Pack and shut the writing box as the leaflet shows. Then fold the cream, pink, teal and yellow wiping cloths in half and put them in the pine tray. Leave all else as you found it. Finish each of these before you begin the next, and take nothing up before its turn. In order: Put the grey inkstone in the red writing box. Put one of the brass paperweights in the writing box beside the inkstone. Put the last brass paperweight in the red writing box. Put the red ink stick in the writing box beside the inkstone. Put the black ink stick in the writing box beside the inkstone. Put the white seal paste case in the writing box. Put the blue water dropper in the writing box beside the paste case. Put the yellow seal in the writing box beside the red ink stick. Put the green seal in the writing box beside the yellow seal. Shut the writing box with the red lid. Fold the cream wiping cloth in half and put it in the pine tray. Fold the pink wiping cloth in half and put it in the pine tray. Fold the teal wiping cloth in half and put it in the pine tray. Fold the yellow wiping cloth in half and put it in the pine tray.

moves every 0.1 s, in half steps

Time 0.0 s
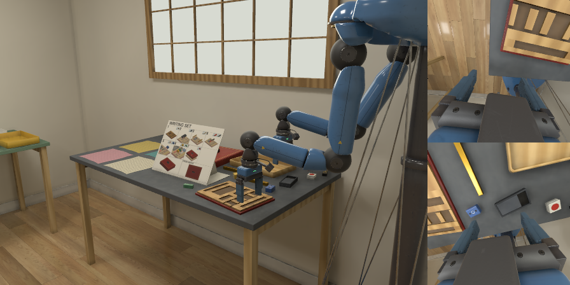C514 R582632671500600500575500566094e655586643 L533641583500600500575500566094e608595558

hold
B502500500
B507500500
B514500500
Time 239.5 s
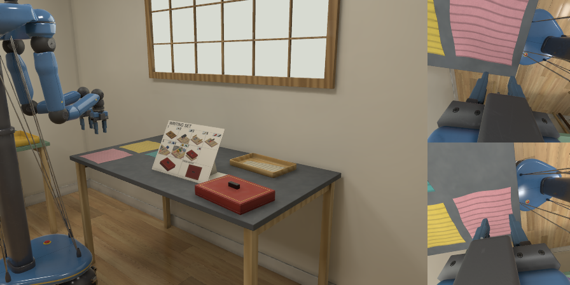C514 R325621795500600499430499429045e294578723 L294620825500600500430500429045e222578793

R523544518 L523544518
R528550521 L527552520
R530554523 L530556520
R530556523502498499500 L529556518500498500500
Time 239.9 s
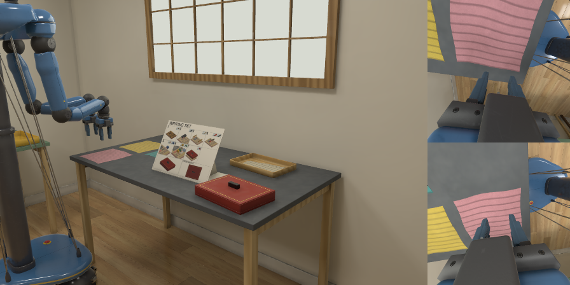C514 R331632799500600499430499429045e297578727 L300632830500600500430500429045e227578796

R528556521 L527556520
R526556518 L524558519
R522558516 L520560517
R519560516 L518560514
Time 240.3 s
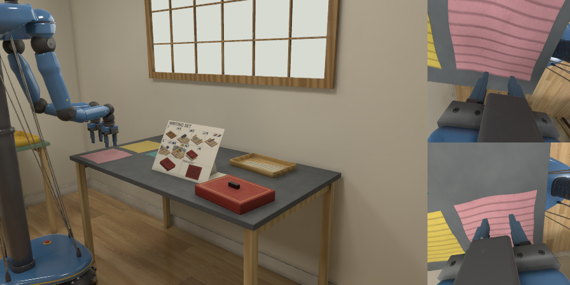C514 R337646803500600499430499428045e300576733 L305646834500600500431500428045e233576799

R514564509 L514564509
R508562504 L508564504
R503554500 L503554500
R500540500 L500540500
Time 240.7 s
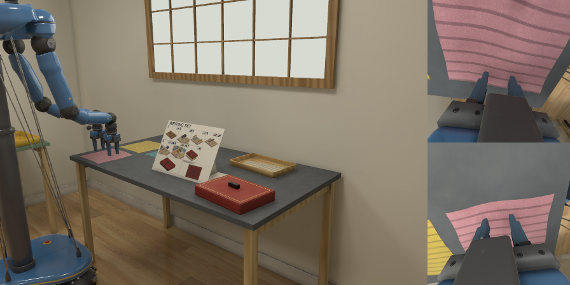C514 R339659804500600499430500428045e303575737 L307659835500600500431500428045e238575802

R499526498 L500526500
R498516501 L497516500
hold
L500502500
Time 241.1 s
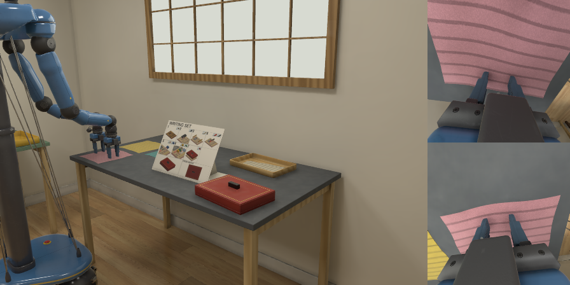C514 R338662805500600500430500428045e303574739 L307662835500600500431500428045e240574802

hold
hold
hold
R500502500 L500502500
R500506500 L500504500
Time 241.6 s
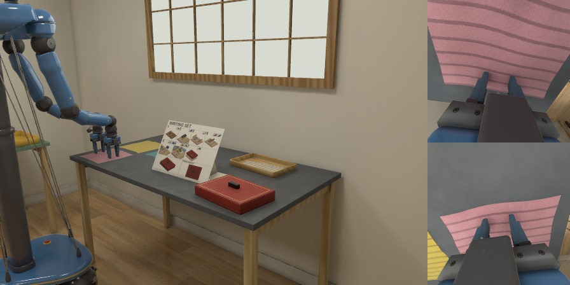C514 R338662805500600500430500428045e303574739 L307662835500600500431500428045e240574802

R500506500 L500504500
R500504500 L500504500
R499504498 L500504500
R499506498 L500504500
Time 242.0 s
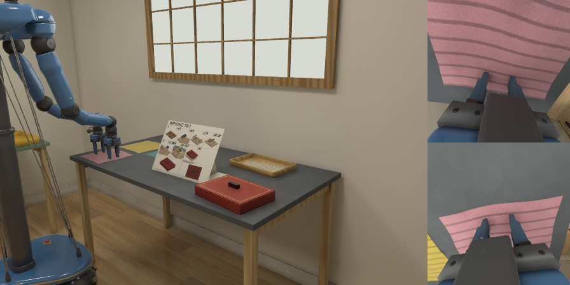C514 R338663805500600500430500428045e304574739 L307663835500600500431500428045e240574802

L500506500
hold
hold
R499508498501500502495 L500506500500500500494
hold
